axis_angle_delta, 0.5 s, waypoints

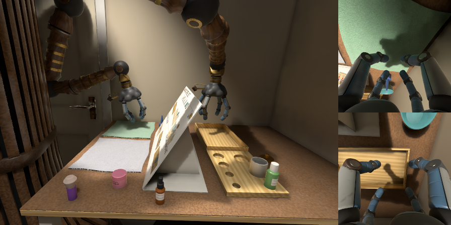R 785 -33 106, 0 0 -100, 88 48 0, 109, tips 0 -64 179, 65 0 179, 0 64 179, -65 0 179. L 393 141 66, 28 -1 -96, -64 74 -19, 52, tips 0 36 179, 36 0 179, 0 -36 179, -35 0 179. Base. Camera 276 -780 349, 31 91 -27, 95 -31 4

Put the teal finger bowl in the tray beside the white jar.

right position: -8.2 8.2 -1.1; rotation: -0.41 -0.01 -0.91 0.6; gripper: 10.9; thumb: 0.0 0.0 0.0; index: 0.0 0.0 0.0; middle: 0.0 0.0 0.0; ring: 0.0 0.0 0.0
left position: 0.0 0.0 0.0; gripper: 5.2; thumb: 0.0 0.0 0.0; index: 0.0 0.0 0.0; middle: 0.0 0.0 0.0; ring: 0.0 0.0 0.0
base: 0.0 0.0 0.0
